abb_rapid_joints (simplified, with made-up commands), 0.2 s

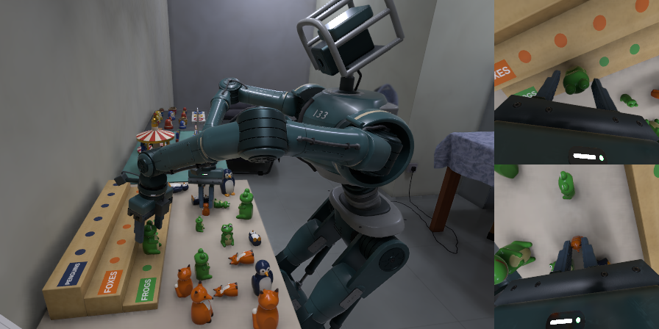R joints 100 32 -118 107 -86 53 -8, 430 -79 40, 3 21 -98, 98 -19 -1, 19. L joints 107 21 -127 75 -67 54 10, 584 123 82, 17 -12 -98, -57 -82 0, 60. Torso joints 322. Base. Camera 443 837 558, -15 -91 -38, -99 15 3
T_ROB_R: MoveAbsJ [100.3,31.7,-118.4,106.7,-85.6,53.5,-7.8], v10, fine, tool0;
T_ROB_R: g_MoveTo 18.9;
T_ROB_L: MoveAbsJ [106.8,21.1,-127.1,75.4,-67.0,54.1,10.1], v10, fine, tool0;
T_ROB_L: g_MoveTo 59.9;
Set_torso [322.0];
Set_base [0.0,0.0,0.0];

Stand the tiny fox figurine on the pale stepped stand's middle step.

T_ROB_R: MoveAbsJ [101.1,32.1,-117.8,107.0,-84.7,54.4,-7.9], v20, fine, tool0;
T_ROB_R: g_MoveTo 9.9;
T_ROB_L: MoveAbsJ [107.7,21.5,-126.7,75.8,-66.8,54.9,10.1], v20, fine, tool0;
Set_base [-0.2,0.2,0.0];
